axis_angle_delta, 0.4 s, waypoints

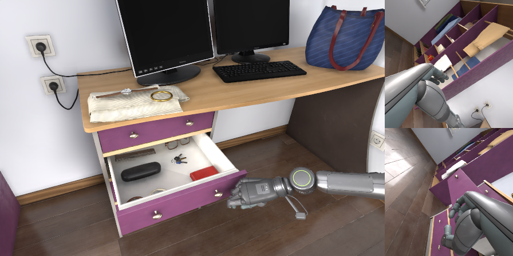R 463 -311 470, 45 -15 -88, 79 52 32, 9, tips 20 37 128, 21 76 130, 7 52 88, -11 48 79, -24 46 70. L 664 368 898, 54 -84 -6, -84 -54 3, 114, tips 18 13 147, 25 -124 148, 5 -124 149, -15 -125 145, -33 -123 122. Camera 437 261 1169, 28 -78 -56, -94 -35 3

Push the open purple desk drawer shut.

right position: 8.2 -7.6 0.0; rotation: 0.68 0.69 -0.27 0.9; gripper: 1.0; thumb: 0.1 -0.1 0.0; index: 0.0 0.0 0.1; middle: 0.0 0.0 0.0; ring: 0.0 0.0 0.0; little: -0.1 0.0 0.1
left position: 0.1 -0.1 0.0; rotation: 0.96 -0.15 -0.22 0.1
